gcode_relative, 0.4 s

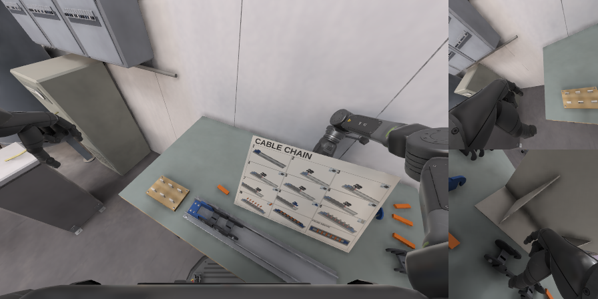R 457 -384 76, 11 22 -97, -90 44 0, 57, tips 15 -3 125, 15 95 125, 7 44 74, -10 40 66, -22 39 60. L 329 402 337, 1 0 -100, -100 0 -1, 49, tips 15 -3 124, 15 -90 125, 6 -43 74, -10 -40 66, -21 -39 60. Base. Head 0 48. Camera 70 0 624, 67 0 -74, 0 -100 0

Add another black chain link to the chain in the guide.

T1 G91 G1 X1.2 Y-2.4 Z-29.9 A0.2 B0.1 C-1.0 S47.7
T1 M100 (thumb) 0.2 3.8 -0.9
T1 M100 (index) 0.0 -6.9 0.0
